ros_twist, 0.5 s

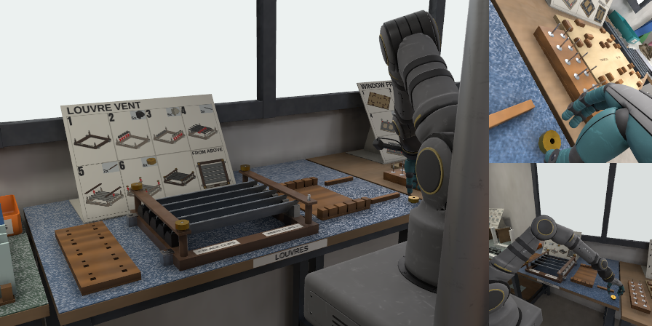R 442 -383 42, 0 0 -100, 34 -94 0, 38, tips 13 14 104, 20 65 106, 6 65 105. Base. Camera -312 571 421, 83 -49 -26, -51 -86 -1

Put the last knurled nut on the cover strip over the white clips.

twist: {linear: {x: -0.003, y: 0.001, z: -0.007}, angular: {x: 0.00, y: 0.00, z: 0.00}}
gripper: {position: 0.038}
thumb: {thumb_x: 0.000, thumb_y: 0.000, thumb_z: 0.000}
index: {index_x: 0.000, index_y: 0.000, index_z: 0.000}
middle: {middle_x: 0.000, middle_y: 0.000, middle_z: 0.000}
cmd_vel: {linear: {x: 0.000, y: 0.000}, angular: {z: 0.000}}
